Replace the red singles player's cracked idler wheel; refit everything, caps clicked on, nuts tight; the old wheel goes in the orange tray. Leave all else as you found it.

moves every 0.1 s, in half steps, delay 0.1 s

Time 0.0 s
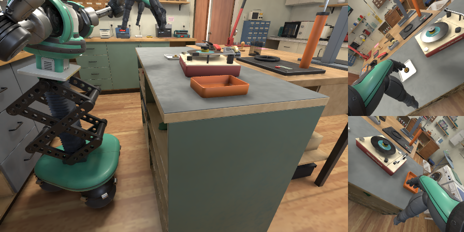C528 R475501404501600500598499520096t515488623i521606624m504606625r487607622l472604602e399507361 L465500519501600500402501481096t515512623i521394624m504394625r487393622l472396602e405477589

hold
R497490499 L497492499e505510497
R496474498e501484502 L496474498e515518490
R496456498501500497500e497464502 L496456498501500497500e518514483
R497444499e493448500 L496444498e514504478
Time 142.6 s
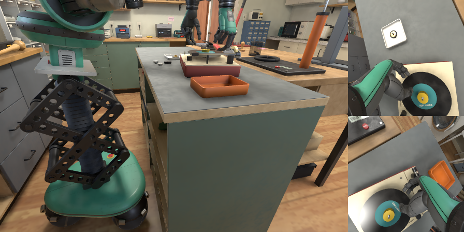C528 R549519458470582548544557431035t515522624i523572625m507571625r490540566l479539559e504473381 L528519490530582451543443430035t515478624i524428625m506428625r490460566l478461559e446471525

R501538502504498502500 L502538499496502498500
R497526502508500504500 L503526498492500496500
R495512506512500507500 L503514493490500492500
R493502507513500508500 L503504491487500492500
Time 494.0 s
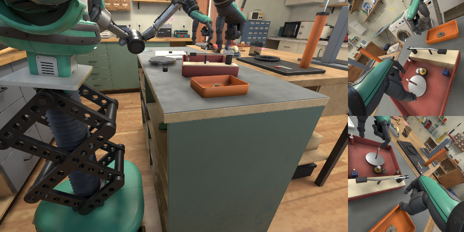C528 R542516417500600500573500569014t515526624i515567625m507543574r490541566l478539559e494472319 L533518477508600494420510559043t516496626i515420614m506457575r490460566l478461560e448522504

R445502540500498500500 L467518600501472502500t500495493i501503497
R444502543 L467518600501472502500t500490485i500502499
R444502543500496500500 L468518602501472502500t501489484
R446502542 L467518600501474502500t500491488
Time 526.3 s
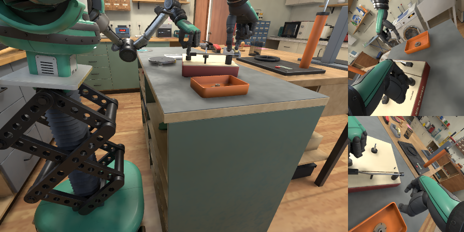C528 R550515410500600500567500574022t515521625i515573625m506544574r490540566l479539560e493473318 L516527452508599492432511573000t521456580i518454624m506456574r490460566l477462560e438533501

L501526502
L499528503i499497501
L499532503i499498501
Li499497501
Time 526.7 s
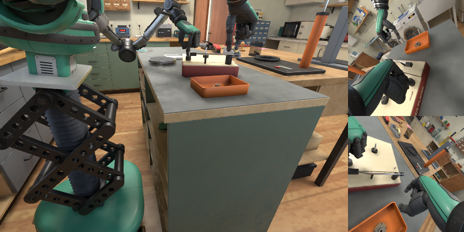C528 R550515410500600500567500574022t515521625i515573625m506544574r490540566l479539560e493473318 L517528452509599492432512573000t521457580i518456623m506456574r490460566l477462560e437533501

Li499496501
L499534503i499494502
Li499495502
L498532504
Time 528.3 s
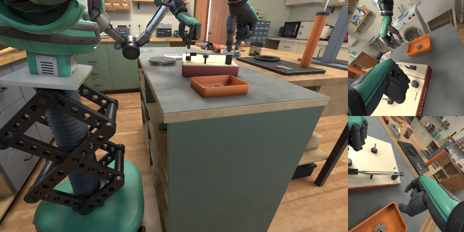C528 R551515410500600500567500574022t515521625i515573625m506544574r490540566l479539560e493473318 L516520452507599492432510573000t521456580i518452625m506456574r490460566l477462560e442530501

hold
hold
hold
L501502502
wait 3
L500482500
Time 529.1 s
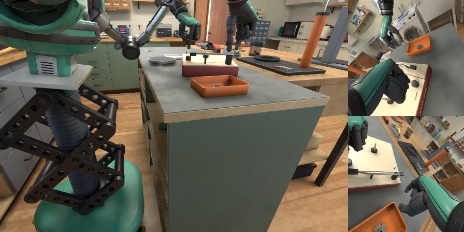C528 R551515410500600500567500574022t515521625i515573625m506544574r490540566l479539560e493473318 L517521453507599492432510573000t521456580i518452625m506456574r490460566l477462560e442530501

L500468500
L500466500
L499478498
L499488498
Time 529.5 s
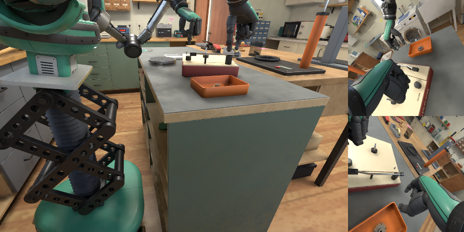C528 R551515410500600500567500574022t515521625i515573625m506544574r490540566l479539560e493473318 L517515453507599492432510573000t521456580i517452625m506456574r490460566l477462560e444527501

hold
L500498500
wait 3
Lt500499502i499497501m500500501
Lt499501517i499483504m500499511
Lt497519538i501468504m499490532
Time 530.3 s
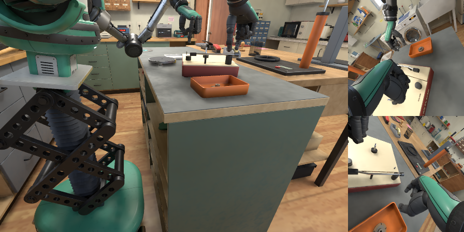C528 R551515410500600500567500574022t515521625i515573625m506544574r490540566l479539560e493473318 L517514453507599492432510573000t521456581i517451625m506456574r490460566l477462560e445527501

Lt495547540i504456501m499461546l501500499
Lt495551525i506464498m501441537
Lt497538505i506471495m501454518
Lt499517498m501472502
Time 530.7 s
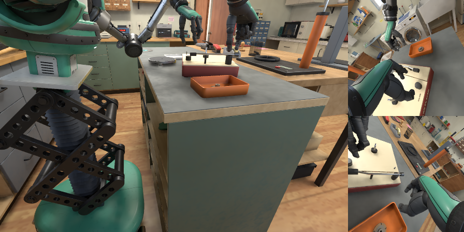C528 R551515410500600500567500574022t515521625i515573625m506544574r490540566l479539560e493473318 L517514453507599492432510573065t516495625i520409628m505421623r490460566l478462560e445527501

hold
hold
hold
Rt500499500i500501501m500500501
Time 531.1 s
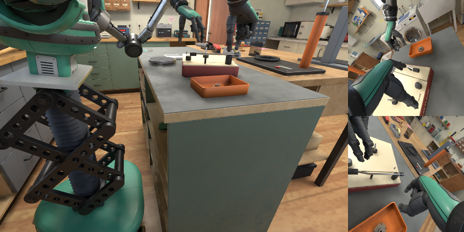C528 R551515410500600500567500574022t515521625i515573625m506544574r490540566l479539560e493473318 L517514453507599492432510573096t515512623i524394624m506393625r490460566l478462559e445527501

Rt499492501i501510502m499501512
Rt499480502i504520502m499514535
Rt500472499i507527499m498537546
Rt501476497i506521497m500557536
Ri505512497m501545515
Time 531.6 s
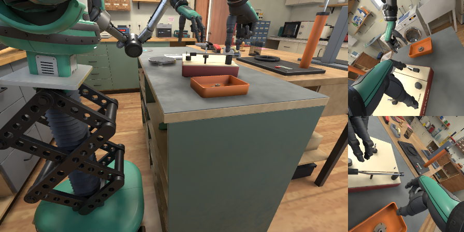C528 R551515410500600500567500574058t514502626i519594627m505557610r490540566l479539560e493473318 L517514453507599492432510573096t515512623i524394624m506393625r490460566l478462559e445527501

Rt500493498m502528502
hold
hold
hold
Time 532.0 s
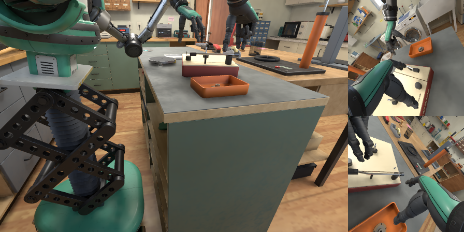C528 R551515410500600500567500574096t515488623i524604625m506605625r490540566l479539560e493473318 L517514453507599492432510573096t515512623i524394624m506393625r490460566l478462559e445527501

B500502501
B498511507
B496525515
B494538521
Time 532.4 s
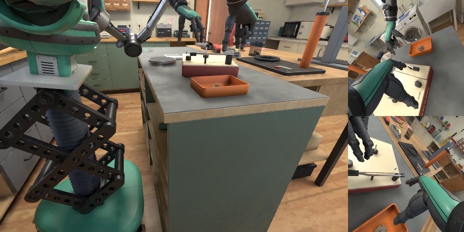C528 R549516416500600501566499575096t515487623i524604625m506606625r490540566l479539560e493473324 L515514457507600493431510572096t515512623i524394624m506393625r490460566l478462559e441527506

B494544524
L495500511 B494542524
B495533520
B497519511
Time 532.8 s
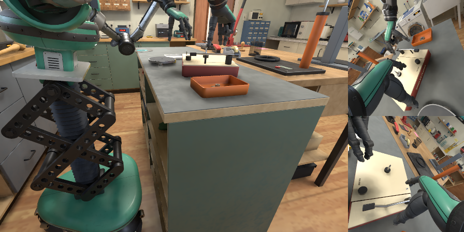C528 R541515442500600500561500579096t515487623i524604625m506606625r490540566l479539560e492473341 L504514482508599492427511567096t515512623i524394624m506393625r490460566l478462559e431527521

B501510506
B505515509
B509530518
B512543525
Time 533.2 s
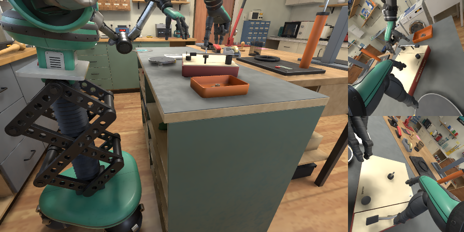C528 R540516452500600502558499581096t515487623i524604625m506606625r490540566l479539560e493473356 L501514490508600495424509565096t515512623i524394624m506393625r490460566l478462559e424527533

B512547527
B510542524
B507527515
hold
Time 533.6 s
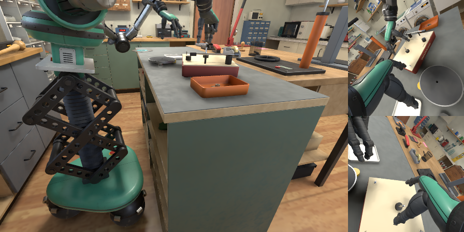C528 R535515483500600499553501585096t515487623i524604625m506606625r490540566l479539560e495473377 L494515518509599493420511559096t515512623i524394624m506393625r490460566l478462559e416527550

hold
hold
hold
hold
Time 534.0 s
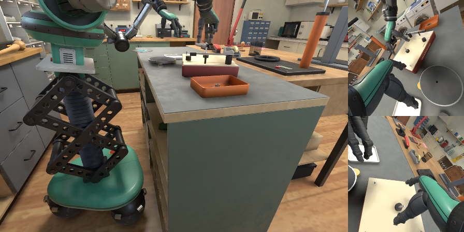C528 R536515480500600501553499585096t515487623i524604625m506606625r490540566l479539560e496473380 L495514516508599494420510559096t515512623i524394624m506393625r490460566l478462559e415527552

hold
hold
hold
hold
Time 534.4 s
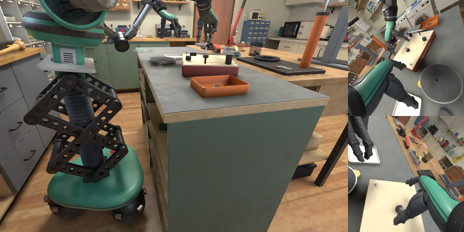C528 R535515482500600500552500585096t515487623i524604625m506606625r490540566l479539560e496473380 L494514517508599494420510559096t515512623i524394624m506393625r490460566l478462559e415527552

hold
hold
hold
hold
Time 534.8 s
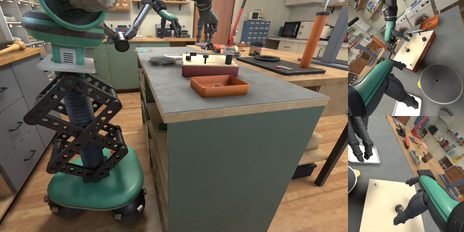C528 R535515482500600500552500585096t515487623i524604625m506606625r490540566l479539560e496473380 L494514517508599494420510559096t515512623i524394624m506393625r490460566l478462559e415527552

hold
hold
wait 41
R483504511t500509502i500496501m500496500 L492500517501488502500t500497501i500504501m500504500
R465510524t500515502i500491501m500490500 L483500536502474503500t500491501i500509501m500510500
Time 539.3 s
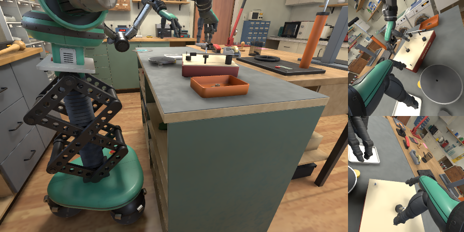C528 R535515482500600500552500585096t515487623i524604625m506606625r490540566l479539560e496473380 L494514517508599494420510559096t515512623i524394624m506393625r490460566l478462559e415527552

R444518538500502500500t500516501i500490500m500488500 L473500560503456505500t500489501i500512501m500512500
R429522548t500511500m500488500 L467500576503444508500t500488500i500512500m500512500
R419526555500504500500t500509500i500498498m500488500 L462500586504438509500t500489500i500511500m500512500
R416528557t500505500i500495499m500488500e510492546 L461502592503434512500t500488500i500511500m500512500e450484534
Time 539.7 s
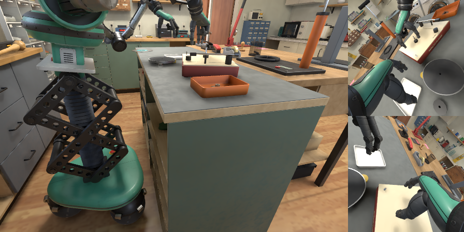C528 R525519489500600501553500585073t515505625i524591627m506593625r490540566l479539560e497474383 L490514529506600498406507534078t515500624i524407626m506406625r490460566l478462559e408527556

R412528560498502501500t500505500i500490500m500494500 L461502595501432512500t500486500i500511500m500512500e446470544
R414526561500502500500i500489500m500495500 L461500595501430512500t500488500i500512500m500512500e442456549
R412528560499504498500t500503500i500496500m500497500 L461502595501430512500t500490500i500512500m500512500e442448547
R412526560t500503500i500497500m500497500 L462500596498432511500t500492500i500506500m500505500e445446540
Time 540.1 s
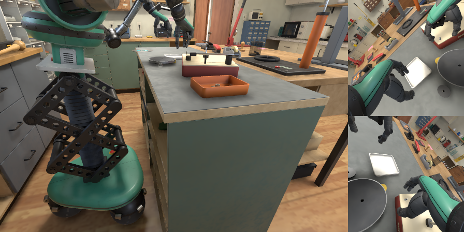C528 R507525501500600500555500583057t515511625i524583626m506583625r490540566l479539560e499473394 L481515548498600499401498486048t515485624i524422626m506421625r490460566l478462559e397521565

R412530560500502500500t500503500r500500499 L459502596495432511500t500498500i500504500m500504500e445442537
R412530560500504500500t500501500r500501500 L459500596495432511500t500497500e450438534
R415528560t500503500i500498500m500498500r500500499 L459500596496432508500t501491498i499507499m500506499r500500499l501499499e461448524
R419526558500502500500t499500500i500500499m500499500r500500501 L459500593495432506500t500499500i500501500m500501500r500499500l501499500e468454517
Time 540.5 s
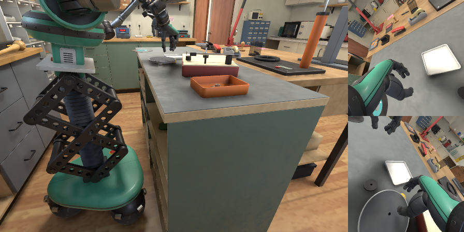C528 R489531514500600500557500582051t515514625i524580626m506580625r490540566l479539560e499473411 L473515568492599494420490441035t515479625i524429626m506429625r490460566l478462559e386509573

R427522550500502500500m500501500r500499500 L464502582495440506500t500501500i500499500r500500501e476466511
R439518542t500499500i500501500m500501500r500500501 L470500569495452506500r500500501l500500501e486472507
R459514528500502500500r500501500 L478500546495466503500e492480506
R474508518r500501500 L488498528498480501500e493484505
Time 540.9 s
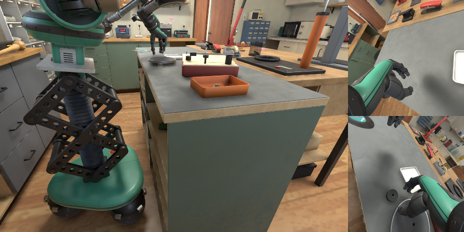C528 R474536525500600500559500581051t515514625i524580625m506580625r490540566l479539560e496475427 L465516585492599486452484414031t515477624i524430625m506430625r490460566l479461559e381501575

R487502506 L495498511500490500500e497492502
hold
hold
hold
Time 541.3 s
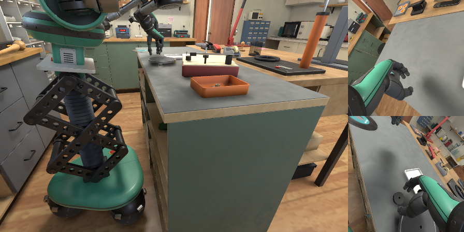C528 R470537527500600500559500581051t515514625i524580625m506580625r490541566l479539560e495476431 L464516589494598484461482410032t515477624i524430625m506430625r490460566l479461560e379499576

R500500500 L500500500
hold
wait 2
R499514503
R499528506
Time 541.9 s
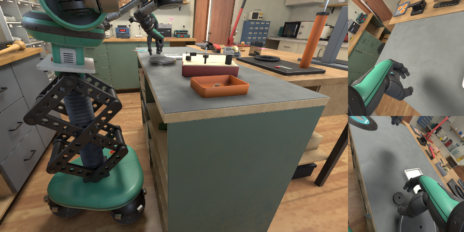C528 R470537527500600500559500581051t515514625i524580625m506580625r490541566l479539560e495476430 L464516589494598484461483410032t515477624i524430625m506430625r490460566l479461560e379499576

R499534506
R501528504
R499522503
R497516499
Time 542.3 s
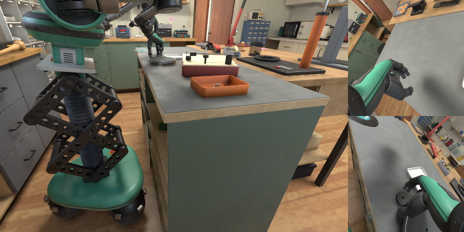C528 R470543528500600500559500581051t515514625i524580625m506580625r490541566l479539560e494479432 L464516589493598484461483410032t515477624i524430625m506430625r490460566l479461560e379499576

R499508498
hold
hold
Rt500505500i500495500m500495500
hold
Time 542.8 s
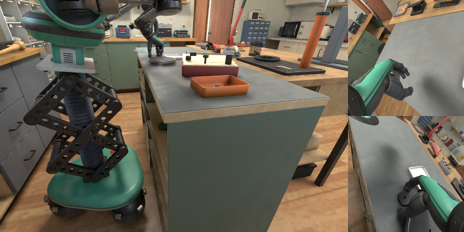C528 R470545528500600500559500581051t515514625i524580625m506580625r490541566l479539560e494480432 L464516589494598484461483410032t515477624i524430625m506430625r490460566l479461560e379499576

Rt500505500i500495500m500495500
Rt500505500i500495500m500495500
Rt500505500i500495500m500495500
Rt500505500i500494500m500495500
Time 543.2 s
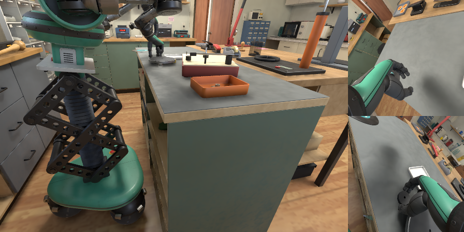C528 R470545528500600500559500581039t515520625i524575626m506573625r490541566l479539560e494481432 L464516589494598484461483410032t515477624i524430625m506430625r490460566l479461560e379499576

Rt500502500i500494500m500499500
Rt500500499i500494500
Rt500506499i500497499m500497499
Rt501516496i499493498m500493498r500500498l500500498
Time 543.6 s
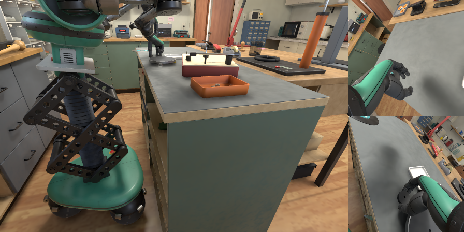C528 R470545528500600500559500581036t515520625i524571626m506572626r490541566l479539560e494480432 L464516589494598484461483410032t515477624i524430625m506430625r490460566l479461560e379499576

Rt502525494i499490497m500489497r500500497
Rt502526493i498487497m500488496r500500497l501500497
R500498500t502524493r500500497
R500492500r500500497l501501498
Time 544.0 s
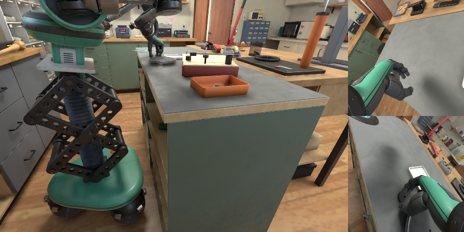C528 R470545528500600500559500581032t515524624i524571625m506570625r490541564l479539557e494481432 L464516589494598484461483410032t515477624i524430625m506430625r490460566l479461560e379499576

R500484500r500500497l501500498
R500478500r500500497l500500498
R500476500
R500478500r500501497l500500498
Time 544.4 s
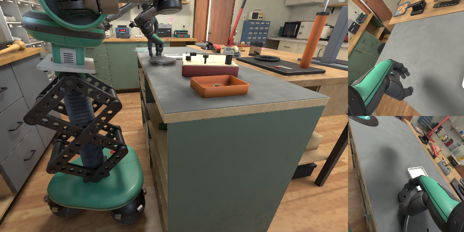C528 R470542528500600500559500581032t515524624i524571625m506570625r490540560l479540555e495479432 L464516589493598484461483410032t515477624i524430625m506430625r490460566l479461560e379499576

R500482500
hold
Rr499501498l500501498
hold
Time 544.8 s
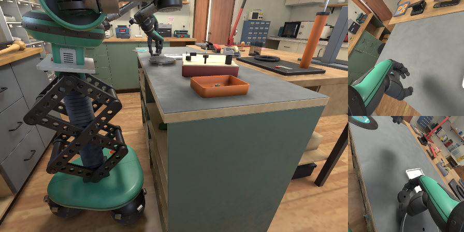C528 R470539528500600500559500581032t515524624i524571625m506570625r490541558l479540553e495478432 L464516589494598484461483410032t515477624i524430625m506430625r490460566l479461560e379499576

hold
R500490500e498488501 L501502487498496501500
R499478498 L504504473495492503500e513498501
R502472489500496500500 L506506459491486504500e520494501
R508474473500492500500 L508508451489480505500e523494501
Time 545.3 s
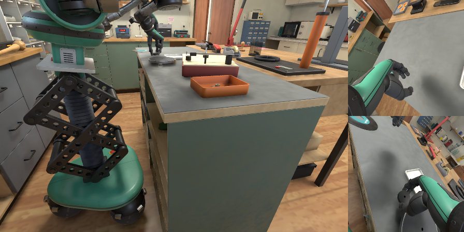C528 R470537528500600500559500581032t515524624i524571625m506570625r490542556l478541551e494476431 L464516586493598482463481409032t515477624i524430625m506430625r490460566l479461560e381499576

R516484445500484500500 L510510440486476505500e527494501
R521496420501476502500 L511512432483474504500e532494500
R526500400501470502500 L512510429483474504500e526488502
R528500392501468502500 L512510429483474504500e526480502
